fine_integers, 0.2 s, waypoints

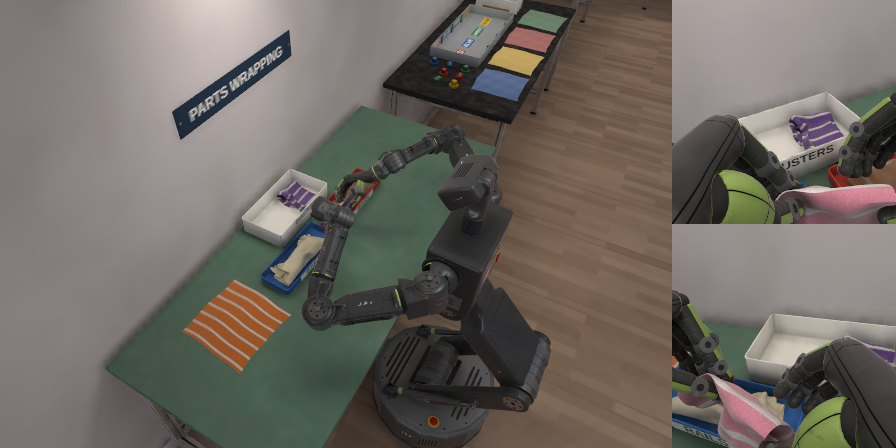R 475 -36 211, 5 65 -76, 100 1 7, 36, tips 15 21 124, 21 72 125, 4 72 125, -13 73 122, -27 75 109. L 493 37 220, 11 -53 -84, -98 6 -17, 0, tips 15 -36 125, 21 -50 125, 4 -47 126, -13 -47 122, -28 -49 109. Base. Camera -160 1021 1407, 37 -58 -73, -85 -53 -1
47510,-3641,21070,-17949,-18629,-7403,3625,1452,2111,12432,2115,7241,12519,395,7231,12515,-1268,7292,12193,-2712,7465,10941,49329,3700,21998,18455,-20614,7137,0,1521,-3553,12546,2073,-4977,12537,413,-4718,12609,-1273,-4702,12182,-2802,-4894,10872,0,0,0

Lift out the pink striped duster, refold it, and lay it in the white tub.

47332,-3051,21476,-18566,-18811,-6604,3633,1507,2097,12415,2096,7285,12501,398,7286,12506,-1266,7298,12190,-2745,7420,10940,49310,3694,22023,18455,-20619,7137,0,1734,-5752,11782,1954,-3688,12085,467,-4132,12303,-1271,-4771,12180,-2755,-4937,10919,0,5,2
